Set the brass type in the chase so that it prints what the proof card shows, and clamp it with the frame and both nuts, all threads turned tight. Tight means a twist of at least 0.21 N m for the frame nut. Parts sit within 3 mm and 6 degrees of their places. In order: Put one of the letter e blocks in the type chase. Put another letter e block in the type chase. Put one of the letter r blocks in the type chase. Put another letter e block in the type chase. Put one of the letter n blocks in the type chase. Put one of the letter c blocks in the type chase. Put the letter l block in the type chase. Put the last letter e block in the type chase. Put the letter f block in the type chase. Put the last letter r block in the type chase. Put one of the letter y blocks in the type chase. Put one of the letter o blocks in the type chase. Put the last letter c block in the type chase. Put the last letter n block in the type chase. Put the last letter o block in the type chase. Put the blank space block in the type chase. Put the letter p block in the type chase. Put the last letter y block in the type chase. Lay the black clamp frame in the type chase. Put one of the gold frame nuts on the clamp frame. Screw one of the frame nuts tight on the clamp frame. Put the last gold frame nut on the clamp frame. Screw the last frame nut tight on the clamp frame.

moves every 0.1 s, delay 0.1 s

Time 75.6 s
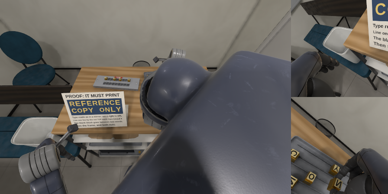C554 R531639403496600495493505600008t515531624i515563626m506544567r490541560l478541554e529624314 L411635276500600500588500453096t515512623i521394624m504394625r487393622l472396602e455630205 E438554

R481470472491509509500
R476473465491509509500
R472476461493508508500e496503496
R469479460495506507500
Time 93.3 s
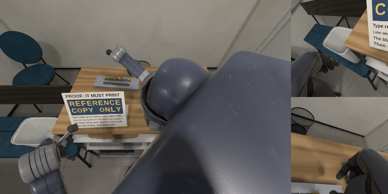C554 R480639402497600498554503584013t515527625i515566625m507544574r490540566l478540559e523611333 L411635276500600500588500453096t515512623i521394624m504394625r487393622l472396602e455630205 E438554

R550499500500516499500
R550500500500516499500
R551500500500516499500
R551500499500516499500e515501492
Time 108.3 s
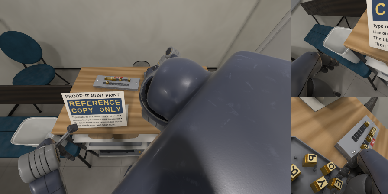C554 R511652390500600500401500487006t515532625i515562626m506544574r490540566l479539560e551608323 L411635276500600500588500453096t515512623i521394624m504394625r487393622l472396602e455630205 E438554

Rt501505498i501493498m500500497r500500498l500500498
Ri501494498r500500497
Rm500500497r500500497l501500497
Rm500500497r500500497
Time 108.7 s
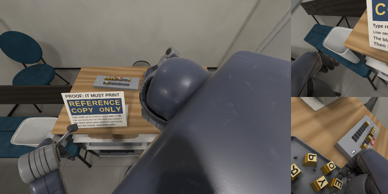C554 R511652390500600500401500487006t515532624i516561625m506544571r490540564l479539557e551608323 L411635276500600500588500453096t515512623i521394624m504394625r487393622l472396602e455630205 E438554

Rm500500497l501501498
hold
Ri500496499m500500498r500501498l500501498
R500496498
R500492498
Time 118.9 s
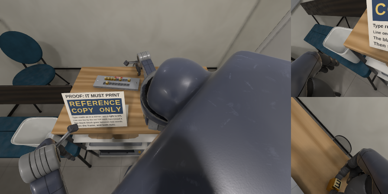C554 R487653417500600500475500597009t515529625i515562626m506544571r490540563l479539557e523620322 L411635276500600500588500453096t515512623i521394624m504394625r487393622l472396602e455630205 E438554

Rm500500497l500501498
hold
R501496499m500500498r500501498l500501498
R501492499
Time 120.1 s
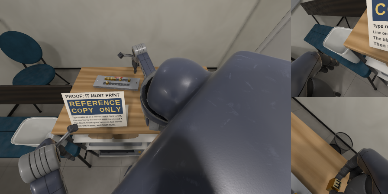C554 R478641409492599491489508599010t515529625i516562626m506544568r490541560l479541554e520619325 L411635276500600500588500453096t515512623i521394624m504394625r487393622l472396602e455630205 E438554

R475497474493510506500
R479500478493510507500
R485502484494510507500
R491504490495508506500
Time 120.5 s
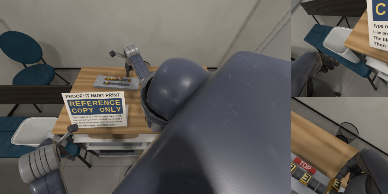C554 R469641401481597484502517599010t515529625i516562626m506544568r490541560l479541554e517620323 L411635276500600500588500453096t515512623i521394624m504394625r487393622l472396602e455630205 E438554

R495504494497505504500
hold
hold
hold
R501505500500501501500
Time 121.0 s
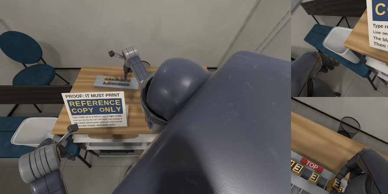C554 R467642399476595482507521598010t515529625i516562626m506544568r490541560l479541554e515621322 L411635276500600500588500453096t515512623i521394624m504394625r487393622l472396602e455630205 E438554

R502511500501501502500
R502511500e504503495
R501508499
R500505499
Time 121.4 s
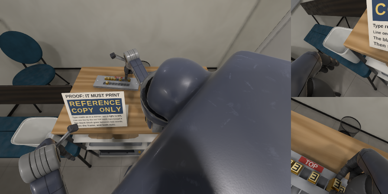C554 R467646399474595482508520598010t515529625i515562626m506544568r490541560l479541554e516622320 L411635276500600500588500453096t515512623i521394624m504394625r487393622l472396602e455630205 E438554

R500503499
R503501500
R504500501501500499500
R501500499505500493500
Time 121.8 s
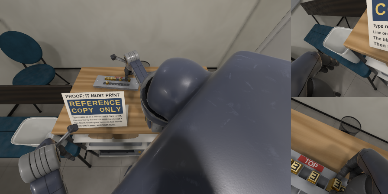C554 R468648400474595483508520598010t515528625i516562626m506544568r490541560l479541554e517623319 L411635276500600500588500453096t515512623i521394624m504394625r487393622l472396602e455630205 E438554

R497500496509500487500
R494502496509500485500
R494502497507500486500
R496502497504500491500
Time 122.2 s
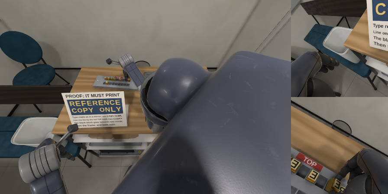C554 R467649399489599492510509599010t516528625i516561626m506544568r490541560l479541554e515623318 L411635277500600500588500453096t515512623i521394624m504394625r487393622l472396602e455630205 E438554

R498502498
hold
hold
hold
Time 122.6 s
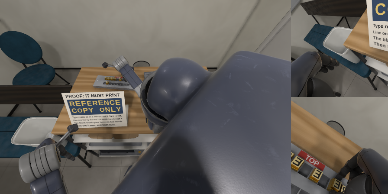C554 R466650399497600496510504599010t516528625i516561626m506544568r490541560l479541554e514623319 L411635277500600500588500453096t515512623i521394624m504394625r487393622l472396602e455630205 E438554

Rt500505499i500497499
Rt500502500i500499500
Rt500499500i500501500
Rt500498500i500502500
Rt500497500i500504500
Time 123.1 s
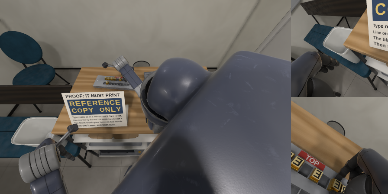C554 R466650399497600496510504599011t515527625i515561626m506544568r490541560l479541554e514623319 L411635277500600500588500453096t515512623i521394624m504394625r487393622l472396602e455630205 E438554

Rt500496500i499505500
Rt500497500i499509500m500500502r500500502l500500502
Rt500501500m500499504
Ri500507500
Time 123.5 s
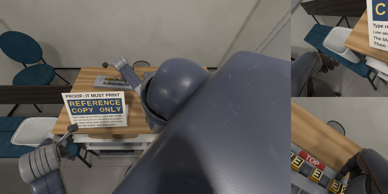C554 R466650399497600496510505599017t515523625i515565625m506544568r490541560l478541554e514623319 L411635277500600500588500453096t515512623i521394624m504394625r487393622l472396602e455630205 E438554

Rt500502499m500499503r500500502l500500502
Rm500500502
R500495499m500500502r500500502l500500502
R500489499i499501500m500501502r500500502
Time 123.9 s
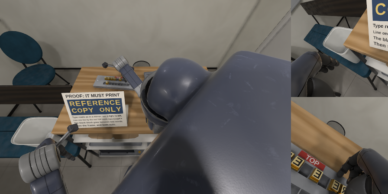C554 R466650399497600496510505599017t516525624i515571625m506543572r490541563l478541557e514623319 L411635277500600500588500453096t515512623i521394624m504394625r487393622l472396602e455630205 E438554

R500482499i500498500
R502479498t500502500i500496500r500499502l501499502
R510483499500502500500i500495500
R520489500500505500500t500501500i500498500
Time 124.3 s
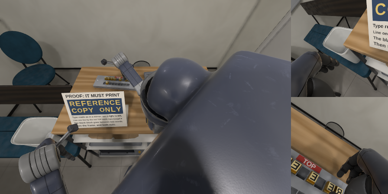C554 R466644399497600496510505599017t516525624i515570625m506544574r490541565l478540558e514622321 L411635277500600500588500453096t515512623i521394624m504394625r487393622l472396602e455630205 E438554

R530493501500509500500t500504499i501496499m500500498r500500498l500500498e509501498
R538494502500511499500t499501500i500498500m499500500r499500500l500499500
R546495502500513499500t500503499i500495499m500500498r500500498l500500499
R550496502500515500500t500502500m500500497r500500498l500500498
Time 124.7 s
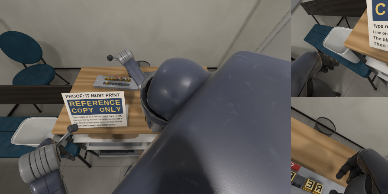C554 R481640400497600496525504597011t515528624i516566625m506544573r490540565l479539559e518623319 L411635277500600500588500453096t515512623i521394624m504394625r487393622l472396602e455630205 E438554

R551497502501517499500t500500501i500499500m500500501r500500501l500500501
R552497502501518499500t500502500i500499500m500499500r500501500l501500500
R552498502500518499500t499498501i499503501m500500502r500500502l500500502
R552499502500518499500t500498500m500500502l500500501e511499500
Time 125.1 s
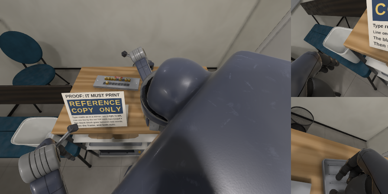C554 R504639401497600498549503587008t515530624i516564625m506543572r490540565l479539559e521624316 L411635277500600500588500453096t515512623i521394624m504394625r487393622l472396602e455630205 E438554

R552499503501518499500
R552499503501517499500
R551499502500517499500
R551500502500518499500
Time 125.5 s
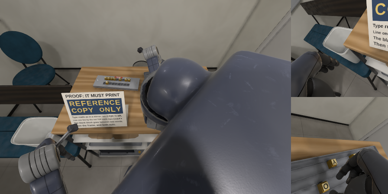C554 R524639403497600499568503573012t515528624i515566626m506543574r490540566l478539560e525623316 L411635277500600500588500453096t515512623i521394624m504394625r487393622l472396602e455630205 E438554

R551501503500518499500
R552501503500517499500
R552501502501518499500e513491509
R551502502501518499500e514490510
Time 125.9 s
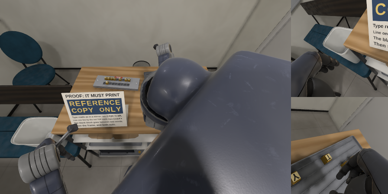C554 R547640404498600499586502552012t515528624i515566626m506543574r490540566l478539560e528621319 L411635277500600500588500453096t515512623i521394624m504394625r487393622l472396602e455630205 E438554

R549503502500517498500e513489512
R546504502500516499500
R540504502500514499500
R532504501500512499500
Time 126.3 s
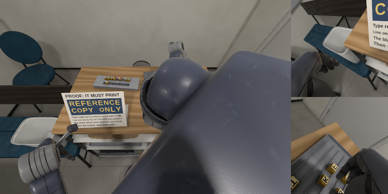C554 R569641406499600500596501527012t515528624i515566626m506543574r490540566l478539560e534616324 L411635276500600500588500453096t515512623i521394624m504394625r487393622l472396602e455630205 E438554

R522504500501509499500
R513504499501506499500
R506502499500504499500
hold
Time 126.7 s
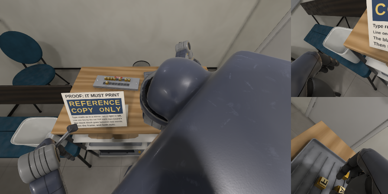C554 R579644406500600500599500513012t515528624i515566626m506543574r490540566l478539560e536612328 L411635276500600500588500453096t515512623i521394624m504394625r487393622l472396602e455630205 E438554

hold
hold
R499505505
R499510511500499500500
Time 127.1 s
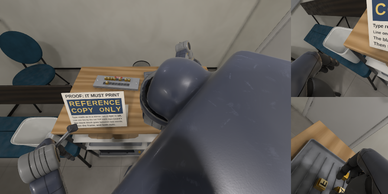C554 R579644407500600500599500512012t515528624i515566626m506543574r490540566l478539560e536612329 L411635276500600500588500453096t515512623i521394624m504394625r487393622l472396602e455630205 E438554

R499512510
R499513506
R500511501
R500508499
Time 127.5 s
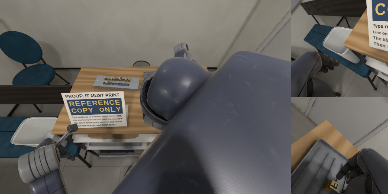C554 R579650411500600499599500512012t515528624i515566626m506543574r490540566l478539560e536610331 L411635276500600500588500453096t515512623i521394624m504394625r487393622l472396602e455630205 E438554

hold
hold
Rt500504500i501495500
Rt500505500
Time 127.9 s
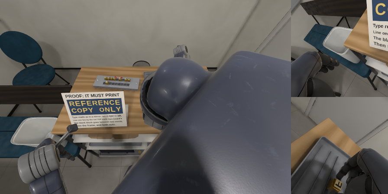C554 R579652411500600499599500512012t515528624i515566626m506543574r490540566l478539560e535610331 L411635276500600500588500453096t515512623i521394624m504394625r487393622l472396602e455630205 E438554

Ri501494500
Rt500501500i500495500
Rt500503499i500496499m500500499r500500499l501500499
Rt500504499i500496498m500500497r500500497l501500497
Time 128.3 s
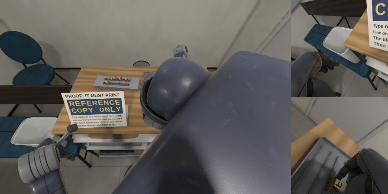C554 R579652411500600499599500512007t515531624i516561626m506543575r490540566l478539560e536610331 L411635276500600500588500453096t515512623i521394624m504394625r487393622l472396602e455630205 E438554

Rt500507498i501494498
Rt500507499m500500497r500500497l500500497
Rm500500497r500501498
Rm500500497r500501498l500501498
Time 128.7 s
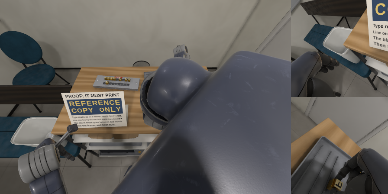C554 R579652411500600499599500512006t515531624i516560626m506544571r490540562l479539556e536610330 L411635276500600500588500453096t515512623i521394624m504394625r487393622l472396602e455630205 E438554

Rt500506499m500500497r500501498
hold
R501495499
R501489499
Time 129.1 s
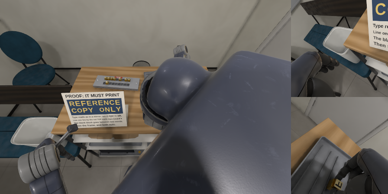C554 R579652411500600499599500512006t515531625i516561626m507544568r490541560l479540555e536610330 L411635276500600500588500453096t515512623i521394624m504394625r487393622l472396602e455630205 E438554

R501482499
R499479498501499500500
R491481499501495500500
R481487500500490500500
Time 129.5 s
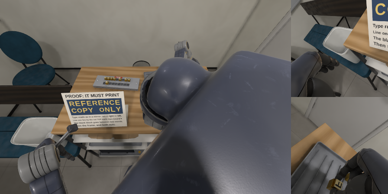C554 R577644411500600500599500516006t515532625i516561626m507544568r490541560l479540555e536610330 L411635276500600500588500453096t515512623i521394624m504394625r487393622l472396602e455630205 E438554

R470491501499486500500
R462493501500482500500e494510490
R454494502500476501500
R450495502500473501500
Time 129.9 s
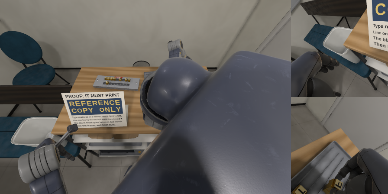C554 R561641412500600500590500543006t515532625i516561626m507544568r490541560l479540555e533615326 L411635276500600500588500453096t515512623i521394624m504394625r487393622l472396602e455630205 E438554

R448496502500471500500
R448496502500470500500
R448497502500469501500
R448498502500469501500e498505494
